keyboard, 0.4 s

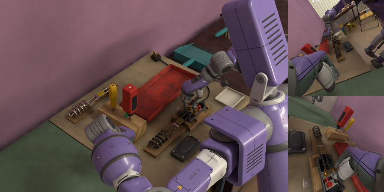R 211 1022 1170, 0 100 -1, -100 0 -7, 4, tips 15 34 124, 15 62 125, 7 44 75, -10 41 66. L -38 945 829, 0 100 0, -49 0 -87, 0, tips 21 -44 80, 17 -46 124, 6 -44 75, -10 -40 66. Base. Camera 1926, 1 64 77, 100 -2 0

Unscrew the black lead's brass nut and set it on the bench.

R> a1 q22 x4 thumb 1 10 -4 index 2 -14 -4 middle 0 0 -3 ring 0 0 -3
